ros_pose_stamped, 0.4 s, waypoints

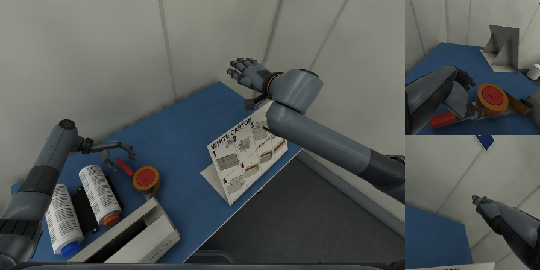R 577 -130 1167, 40 10 -91, 88 23 41, 28, tips 58 103 74, 33 142 96, 6 153 102, -22 144 97. L 479 322 886, -46 -53 -72, -76 65 1, 54, tips 17 -11 124, 27 -82 125, 6 -82 125, -16 -82 121. Base. Head 0 52. Camera 125 0 1518, 62 0 -78, 0 -100 0
right_pose: {position: {x: 0.5769, y: -0.1304, z: 1.1670}, orientation: {x: 0.597, y: 0.774, z: 0.166, w: 0.132}}
right_gripper: {position: 0.0281}
right_thumb: {thumb_x: 0.0580, thumb_y: 0.1029, thumb_z: 0.0743}
right_index: {index_x: 0.0333, index_y: 0.1422, index_z: 0.0963}
right_middle: {middle_x: 0.0056, middle_y: 0.1528, middle_z: 0.1016}
right_ring: {ring_x: -0.0219, ring_y: 0.1442, ring_z: 0.0971}
left_pose: {position: {x: 0.4785, y: 0.3221, z: 0.8857}, orientation: {x: 0.390, y: -0.840, z: 0.153, w: 0.344}}
left_gripper: {position: 0.0541}
left_thumb: {thumb_x: 0.0168, thumb_y: -0.0113, thumb_z: 0.1239}
left_index: {index_x: 0.0267, index_y: -0.0818, index_z: 0.1248}
left_middle: {middle_x: 0.0056, middle_y: -0.0820, middle_z: 0.1247}
left_ring: {ring_x: -0.0158, ring_y: -0.0823, ring_z: 0.1208}
base: {forward: 0.0000, left: 0.0000, turn_left: 0.000}
head: {pan: 0.001, tilt: 0.902}

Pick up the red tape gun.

right_pose: {position: {x: 0.5770, y: -0.1303, z: 1.1670}, orientation: {x: 0.597, y: 0.774, z: 0.166, w: 0.132}}
right_gripper: {position: 0.0279}
right_index: {index_x: 0.0338, index_y: 0.1422, index_z: 0.0962}
right_middle: {middle_x: 0.0056, middle_y: 0.1525, middle_z: 0.1019}
right_ring: {ring_x: -0.0216, ring_y: 0.1442, ring_z: 0.0971}
left_pose: {position: {x: 0.4706, y: 0.3219, z: 0.8159}, orientation: {x: 0.392, y: -0.839, z: 0.156, w: 0.344}}
left_gripper: {position: 0.0544}
left_thumb: {thumb_x: 0.0168, thumb_y: -0.0105, thumb_z: 0.1239}
left_index: {index_x: 0.0267, index_y: -0.0820, index_z: 0.1248}
left_middle: {middle_x: 0.0056, middle_y: -0.0817, middle_z: 0.1249}
left_ring: {ring_x: -0.0160, ring_y: -0.0824, ring_z: 0.1208}
head: {pan: 0.001, tilt: 0.904}
